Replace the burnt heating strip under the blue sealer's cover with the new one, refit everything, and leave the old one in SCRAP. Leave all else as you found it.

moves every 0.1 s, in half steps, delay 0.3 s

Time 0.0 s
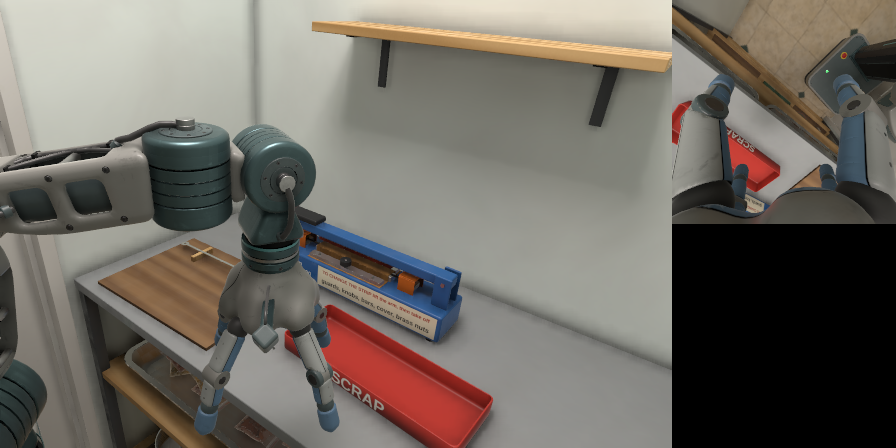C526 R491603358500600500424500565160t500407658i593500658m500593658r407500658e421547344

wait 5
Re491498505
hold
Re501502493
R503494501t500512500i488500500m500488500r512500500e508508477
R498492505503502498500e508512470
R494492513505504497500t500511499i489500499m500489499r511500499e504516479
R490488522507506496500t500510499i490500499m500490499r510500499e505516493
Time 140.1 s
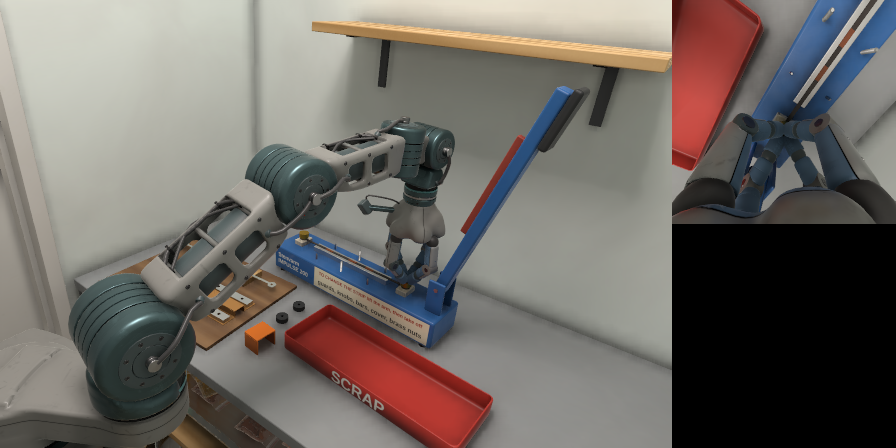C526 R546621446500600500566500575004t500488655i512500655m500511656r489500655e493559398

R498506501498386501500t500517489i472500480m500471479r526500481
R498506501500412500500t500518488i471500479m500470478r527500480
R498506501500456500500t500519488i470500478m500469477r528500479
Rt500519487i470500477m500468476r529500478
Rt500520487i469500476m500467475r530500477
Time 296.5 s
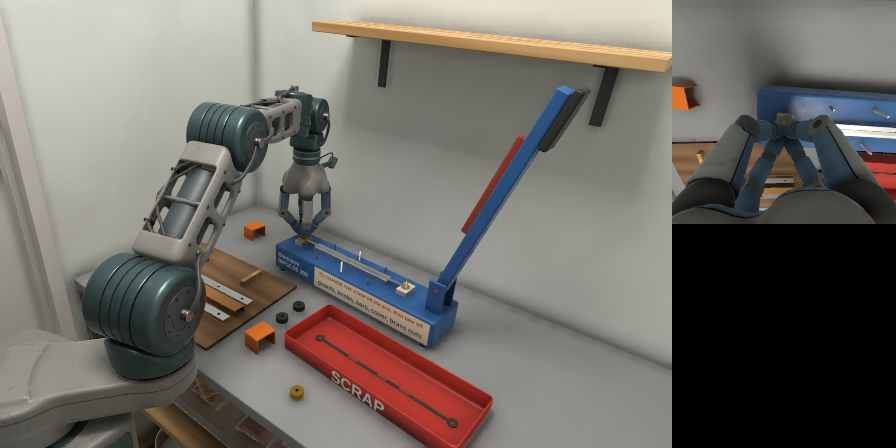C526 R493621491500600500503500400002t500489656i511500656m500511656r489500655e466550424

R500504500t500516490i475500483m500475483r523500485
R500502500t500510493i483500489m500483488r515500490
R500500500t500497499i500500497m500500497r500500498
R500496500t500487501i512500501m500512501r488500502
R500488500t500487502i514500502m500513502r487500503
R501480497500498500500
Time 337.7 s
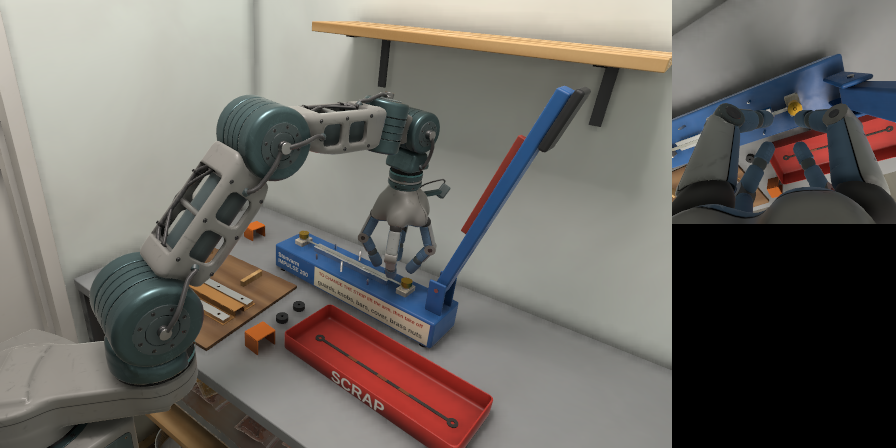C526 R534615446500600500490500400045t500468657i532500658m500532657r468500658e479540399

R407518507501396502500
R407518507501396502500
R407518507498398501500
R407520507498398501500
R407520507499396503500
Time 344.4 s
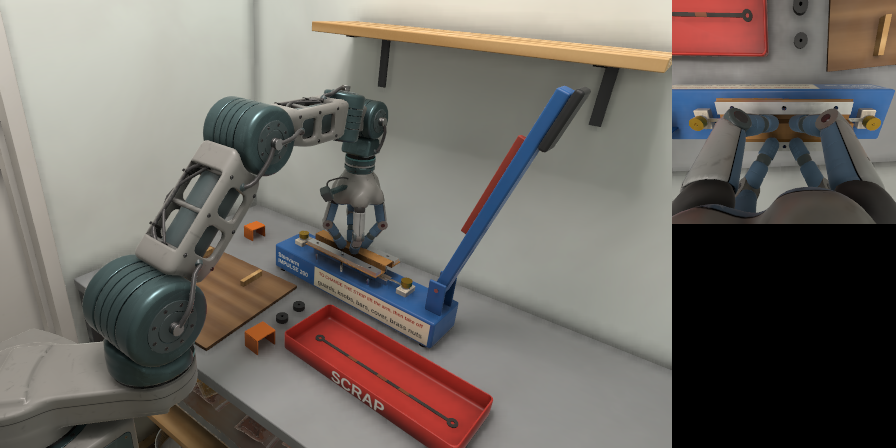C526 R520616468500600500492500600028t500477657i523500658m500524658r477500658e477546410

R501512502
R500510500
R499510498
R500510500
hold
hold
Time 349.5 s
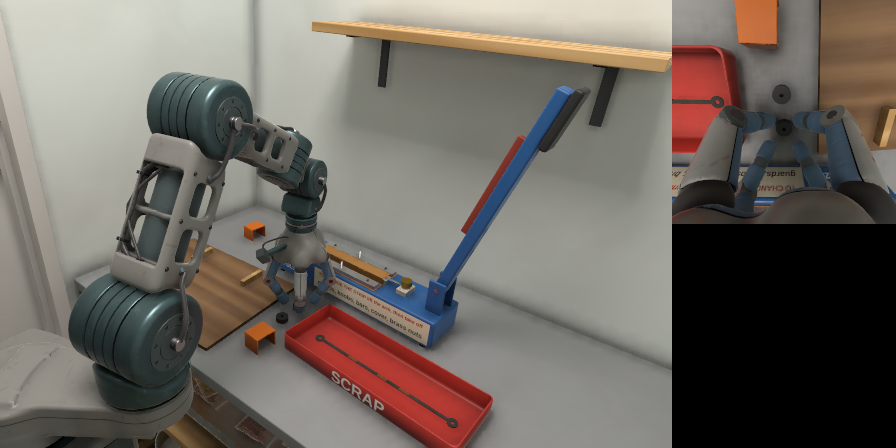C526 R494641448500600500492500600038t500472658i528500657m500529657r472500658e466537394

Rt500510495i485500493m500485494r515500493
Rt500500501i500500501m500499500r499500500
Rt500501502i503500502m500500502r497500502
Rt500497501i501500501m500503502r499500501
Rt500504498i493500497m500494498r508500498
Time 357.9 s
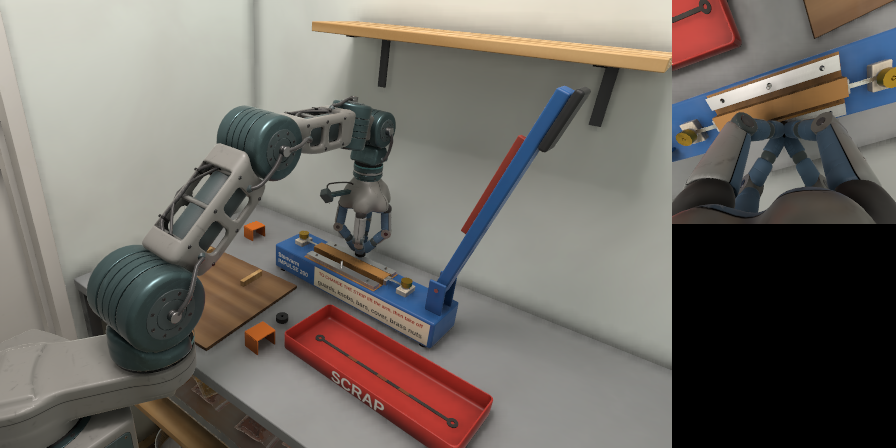C526 R525622474501600500541500591006t500488654i513500654m500513654r488500654e479551419

R500502500500610500500t500510494i482500489m500483489r518500488
R500502500500610500500i481500488m500482488r519500488
R501502502500612500500t500511493i480500487m500481487r520500487
R501502502500612500500t500512493i479500487m500480487r521500486
R500502500502610499500i478500486m500479486r522500486
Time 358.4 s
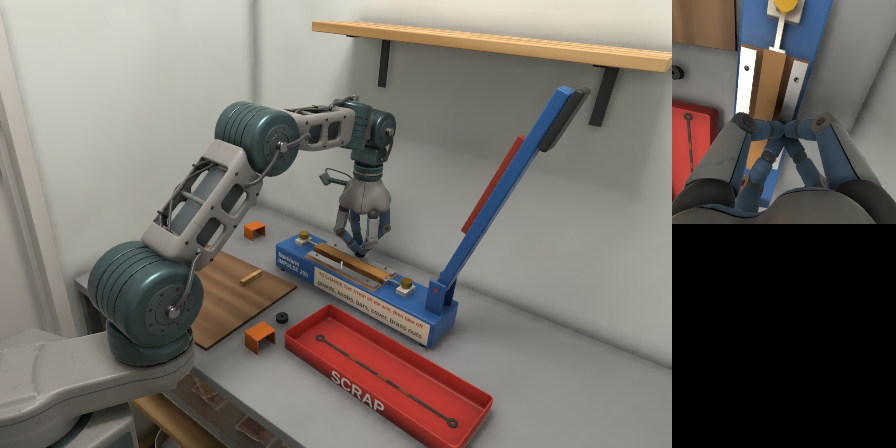C526 R525622474500600500599500512005t500488654i513500654m500512654r488500654e477549420

R500502500502610499500
R501502502500610500500e498500504
R501502502500610500500
R500502500500610500500
R500502500500612500500
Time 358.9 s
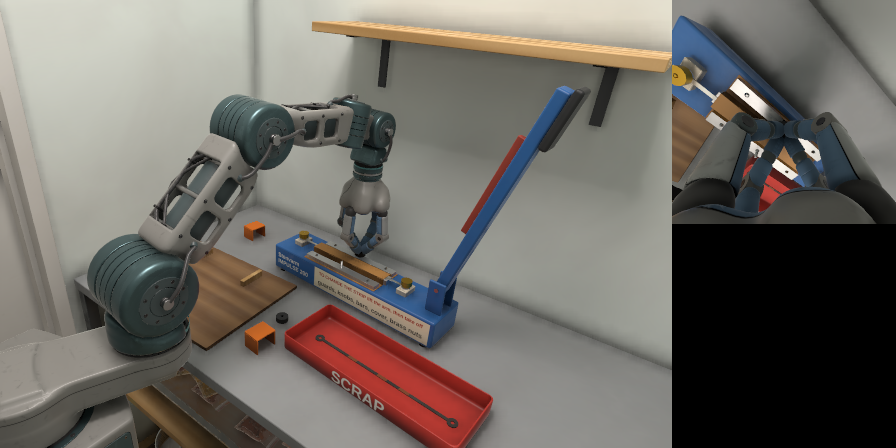C526 R525622474500600500561500421005t500488654i513500654m500512654r488500654e476548422

R500502500500604500500
R500502500500566500500
hold
hold
hold
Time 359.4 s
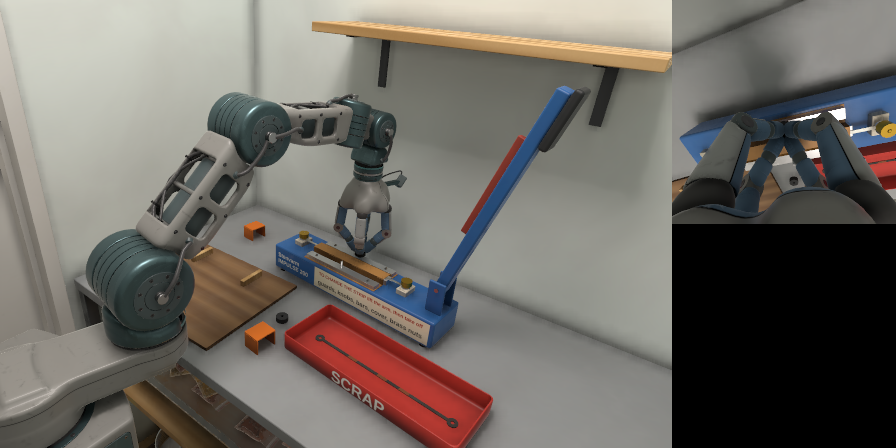C526 R525622474500600500469500405005t500488654i513500654m500512654r488500654e474547424

Rt500510494i481500488m500482488r519500488
Rt500502498i492500495m500493495r507500495
Rt500492502i506500501m500506501r494500501
Rt500489503i511500503m500511503r488500503
R500502500i513500504m500511504r487500504
Rt500495502i511500504r490500503
Ri503500501r497500501
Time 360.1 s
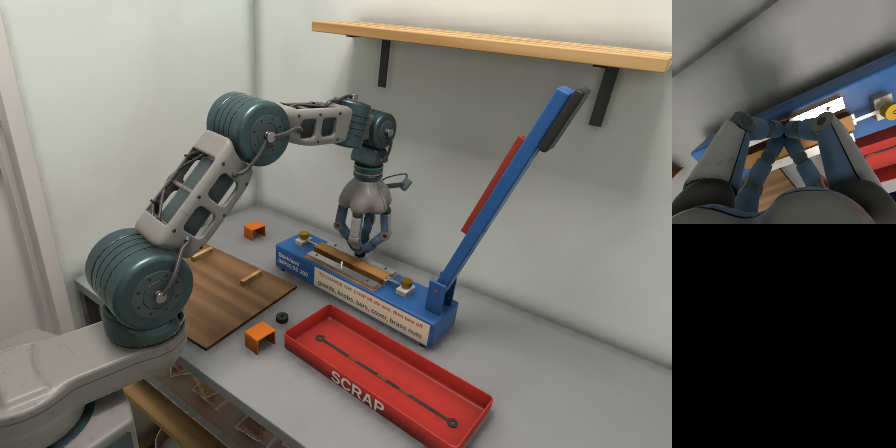C526 R525622474500600500465500406016t500481656i516500655m500517655r484500655e474547424

hold
R500500500500476500500
R500500500500432500500i499500500
R500500500500402500500i499500500
R500500500500390500500
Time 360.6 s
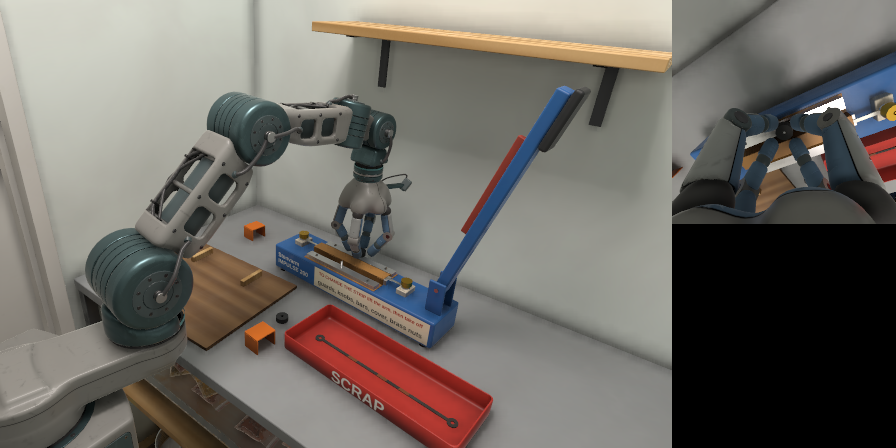C526 R525622474500600500472500404028t500476658i525500658m500523657r476500657e474547424

R500500500500388500500
R500500500500390500500
R502500499500390500500e511506487
R500500500500390500500
R500500500500390500500
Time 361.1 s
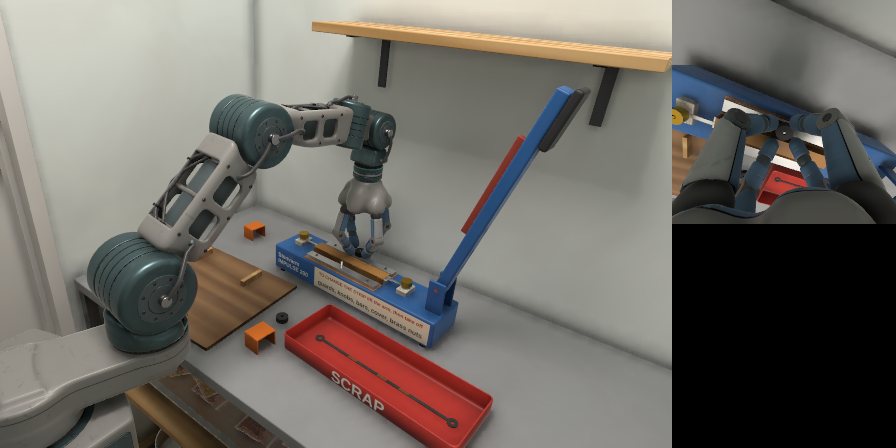C526 R525622474500600500564500423028t500476658i524500658m500523657r476500657e476548422

R498498501500390500500
R500500500500390500500
R502500499501390502500
R500500500500388500500
R500500500500388500500
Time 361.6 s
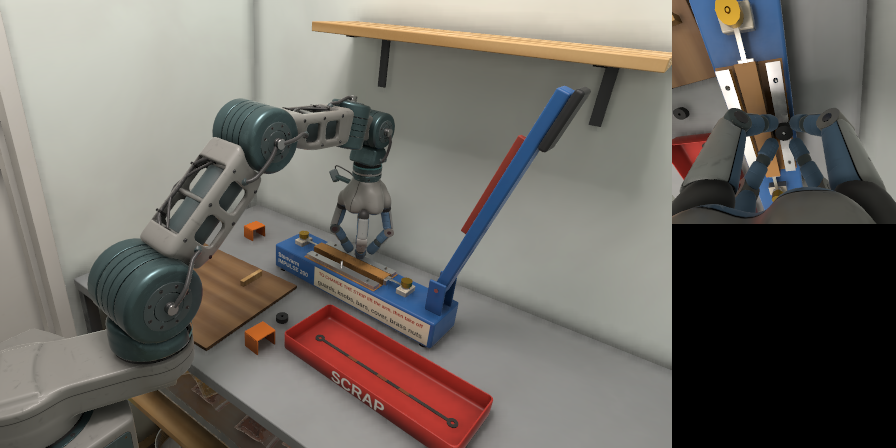C526 R525622474501600500599499515028t500476658i524500658m500523657r476500657e477549420

R500500500500390500500
R500500500500390500500e509510495
R500500500500390500500
R500500500500390500500
R500500500500390500500
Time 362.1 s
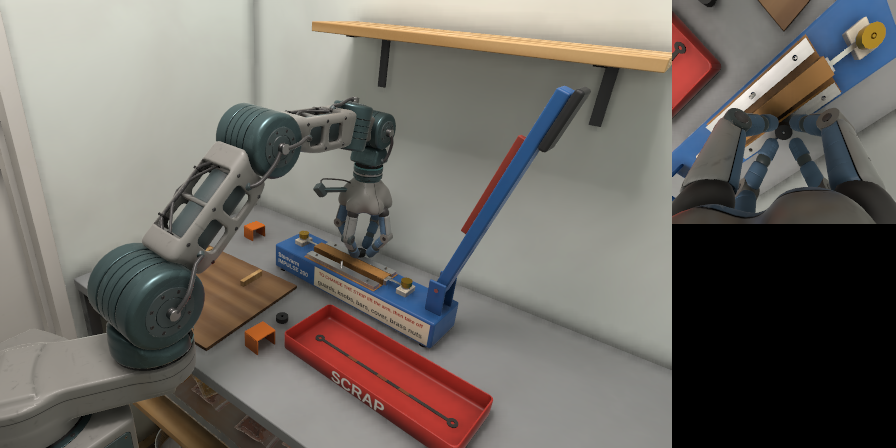C526 R525622474500600500538500593028t500476658i524500658m500523657r476500657e479550418

R498500501499390498500
R500500500499390498500
R500500500500390500500e507512496
R502500499500390500500
R501500497500390500500
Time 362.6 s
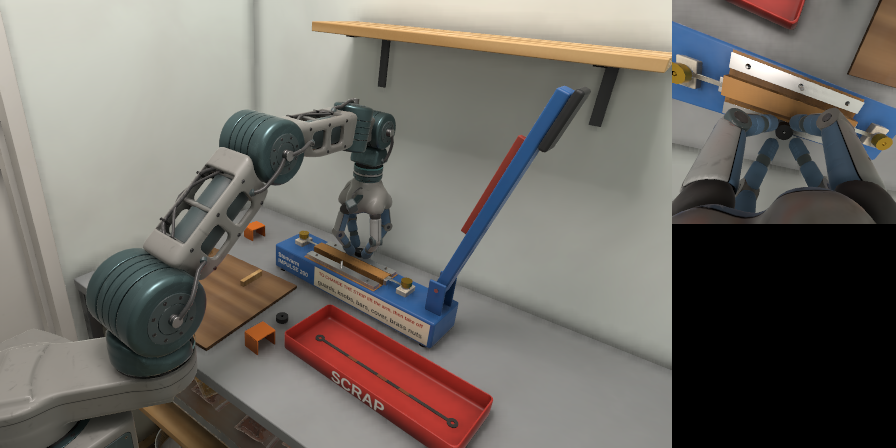C526 R525622474500600500440500580028t500476658i524500658m500523657r476500657e480552418

R498500501500390500500
R498500501500388500500
R500500500500414500500
R500500500500458500500
R500500500
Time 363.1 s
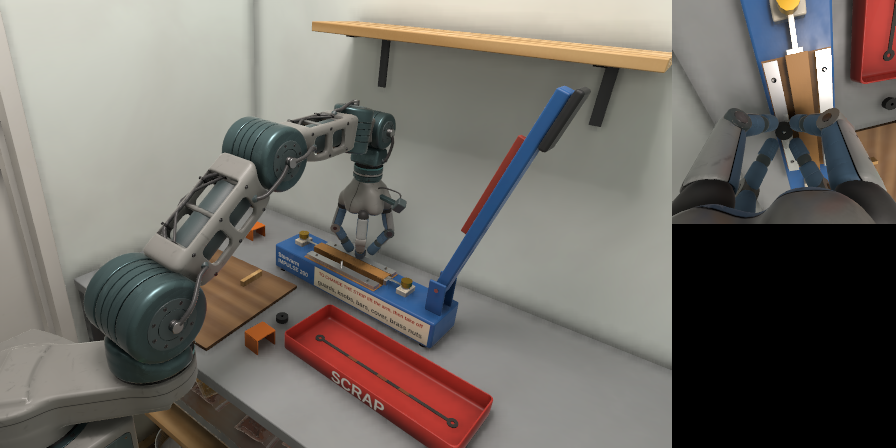C526 R525622474500600500400500490028t500476658i524500658m500523657r476500657e481555417

hold
hold
Rt500512500i488500500m500489500r512500500
Rt500505498i493500497m500493497r507500497
Rt500504500i496500500m500496500r504500500
Rt500507497i491500496m500492496r508500496
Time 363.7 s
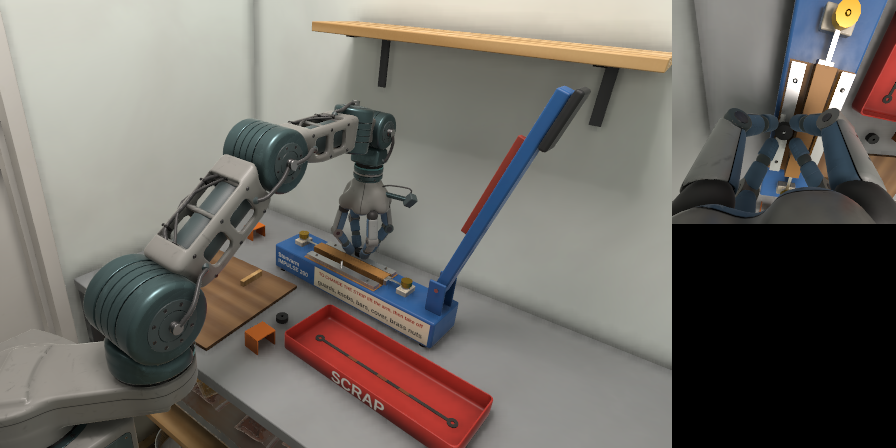C526 R525622474500600500404500472027t500477658i523500658m500523657r476500658e481555417

Ri492500497
hold
R498502501500524500500m500495498r505500498
R498504501500568500500t500503498i495500497m500496498r504500498
R498504501500600500500t500503498i495500498m500495498r505500498e499498503
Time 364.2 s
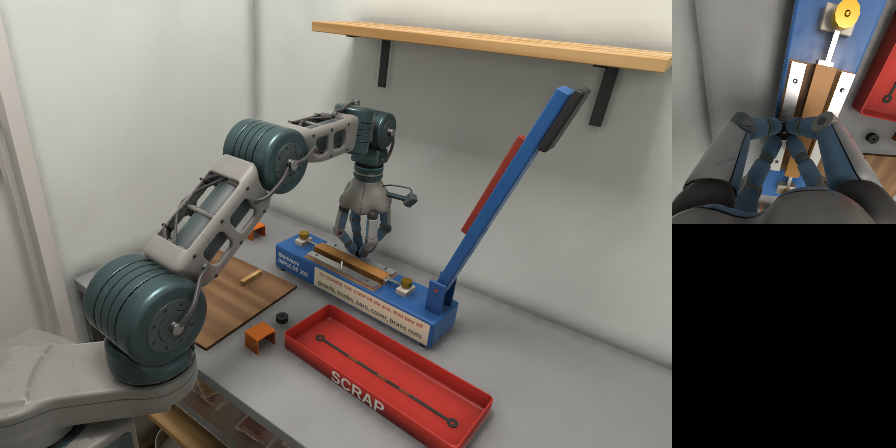C526 R525622474500600500404500472011t500485657i515500656m500515656r485500656e481555417

R500504500498610501500t500504498i494500497m500494497r506500497
R500504500498612501500i493500497m500493497r507500497
R500504500500612500500t500505498i491500496m500492496r508500496
R500504500500612500500i490500495m500491495r509500495
R500504500500612500500t500506497i489500494m500489494r510500494
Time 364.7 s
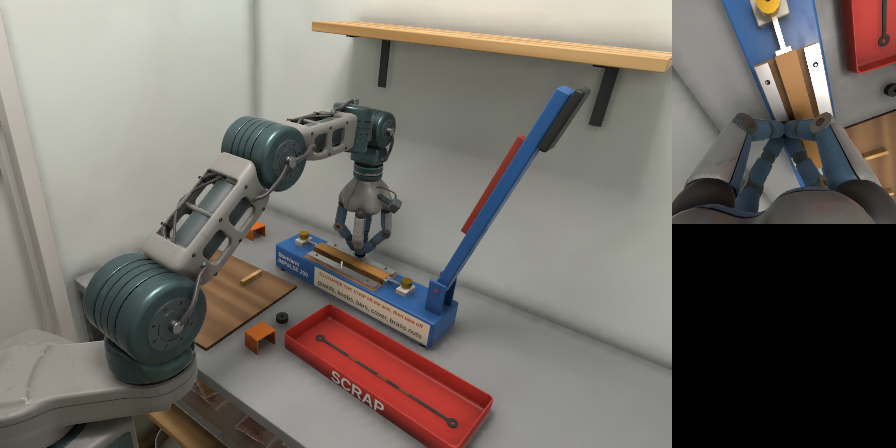C526 R525621474500600500410500543006t500488655i513500655m500513655r487500655e481553417

R500504500500612500500t500507497i488500494m500488494r512500494
R500504500500612500500t500508496i487500493m500487493r513500493e501500502
R501504502501612502500i486500492m500486492r514500492
R501504502501612502500t500509495i485500491m500485491r515500491
R501504502500612500500t500510494i484500490m500484490r516500490
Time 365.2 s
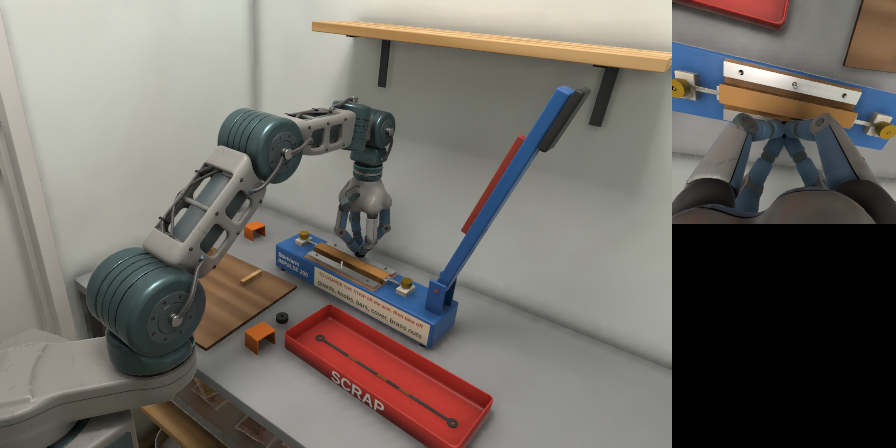C526 R525621474501600500490500600006t500488655i512500655m500513655r487500655e479551418

R501504502500612500500i483500490m500483490r517500490
R500504500500612500500t500511494i481500489m500482489r518500489
R500504500500612500500t500512493i480500488m500481488r519500488
R500504500500614500500t500513492i479500487m500480487r520500487
R500504500500614500500i478500486m500479486r521500486
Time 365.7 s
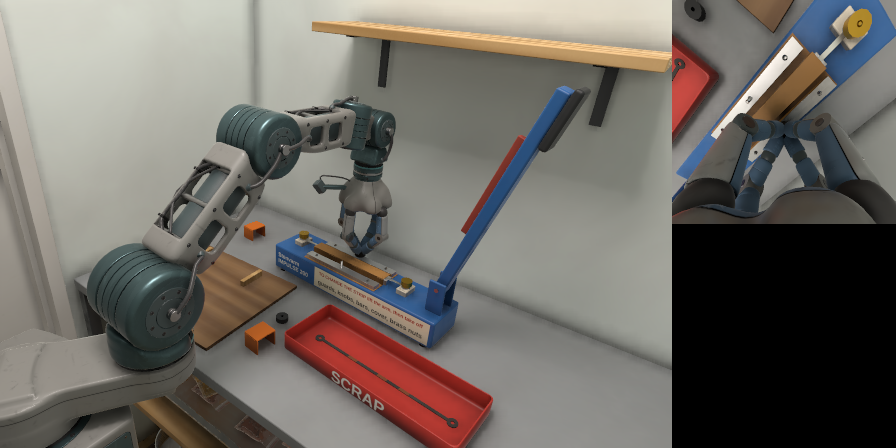C526 R525621474500600500580500560006t500488655i512500655m500513655r487500655e478550420

R500504500500612500500t500514491i477500485m500477485r522500485e498498504
R500504500500612500500t500515491i476500484r523500485
R500504500500612500500
R500504500500612500500
R500504500500612500500
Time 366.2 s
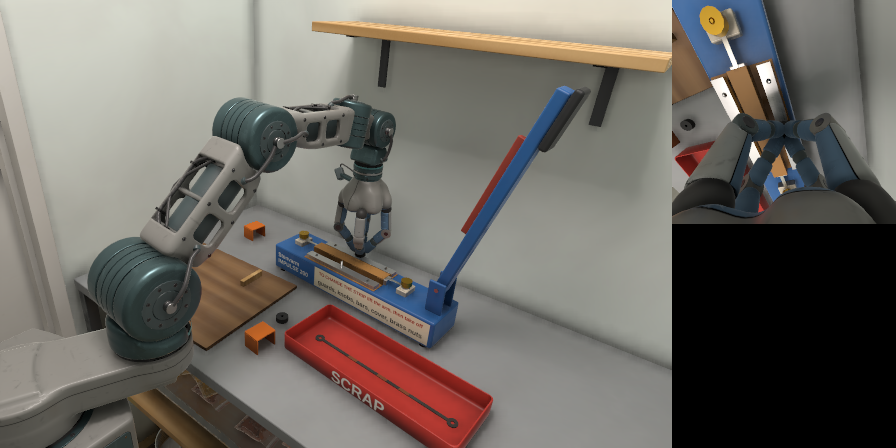C526 R525622474500600500592500462006t500488655i512500655m500513655r487500655e477548421

R500504500500612500500
R500504500500612500500
R500504500500612500500
R500504500500588500500
R500504500500544500500
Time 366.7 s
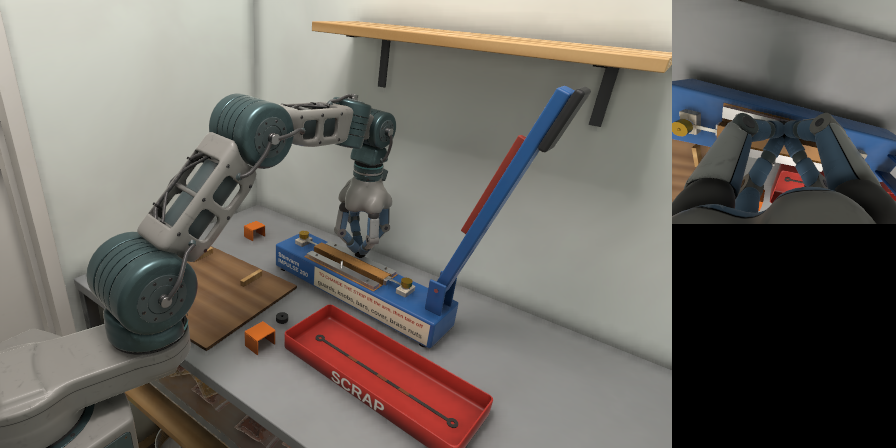C526 R525622474500600500515500401006t500488655i512500655m500513655r487500655e475547423

hold
R500504500500502500500
hold
hold
Rt500513492i479500486m500479486r521500486
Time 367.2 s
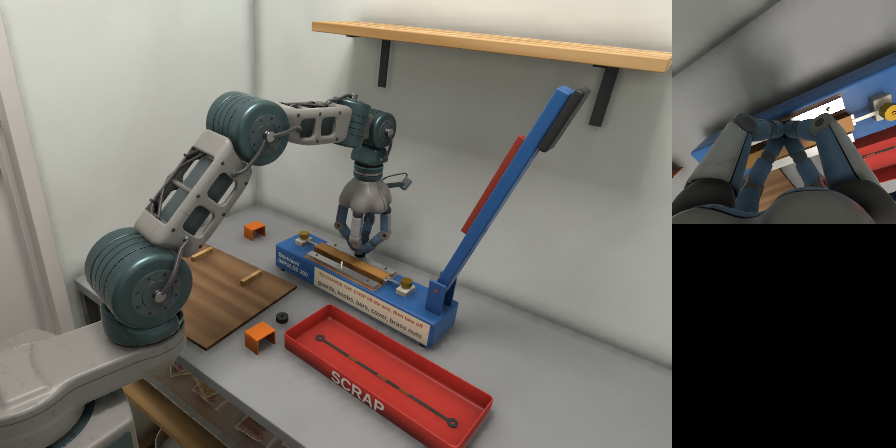C526 R525622474500600500465500406006t500488655i512500655m500513655r487500655e474547424

Rt500503497i491500494m500491494r509500494
Rt500493501i506500500m500505500r494500500
Rt500489502i511500502m500511502r489500502
Rt500488503i513500503m500512503r487500503
Rt500493502m500511504r493500503
Rt500498500i503500501m500503501
R500500500
R500500500500476500500t500501500
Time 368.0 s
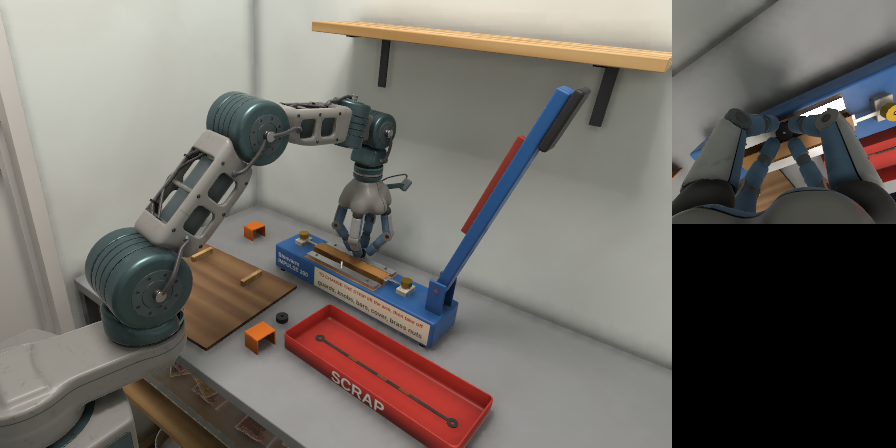C526 R525622474500600500465500406029t500476657i524500657m500524657r476500657e474547424

R500500500500432500500i499500500m500499500e508502491
R500500500500400500500
R501500497500392500500
R500500500500390500500
R500500500500390500500
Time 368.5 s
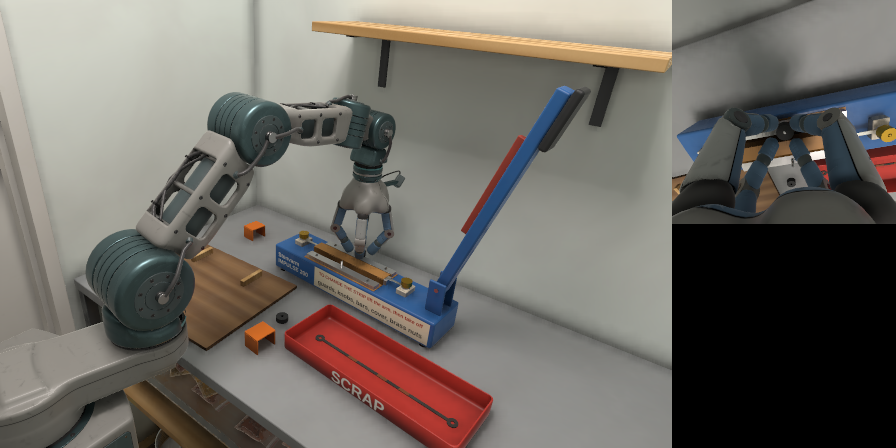C526 R525622474500600500508500400028t500476657i524500657m500524657r476500658e475547423

R500500500500390500500
R500500500500388500500
R500500500500388500500
R500500500500390500500e510510490
R500500500500390500500
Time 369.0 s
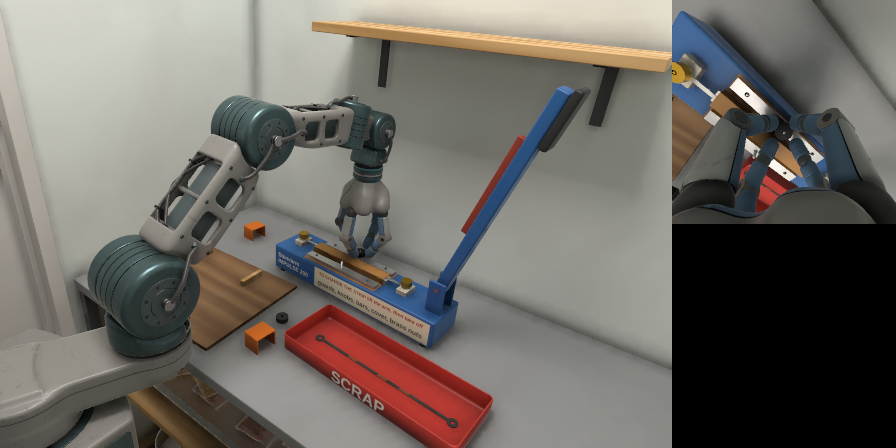C526 R525622474500600500589500455028t500476657i524500657m500524658r476500658e476548421

R500500500500390500500
R500500500498390501500
R500500500500390500500
R500500500500390500500
R499500498500390500500
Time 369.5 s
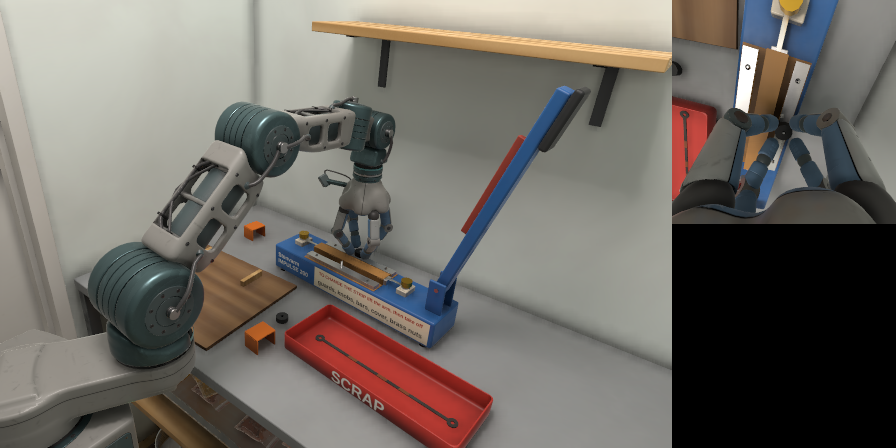C526 R525622474500600500585500553028t500476657i524500657m500524658r476500658e478550419

R500500500500390500500
R500500500500390500500
R500500500500390500500e509512495
R500500500500388500500
R502500499500388500500
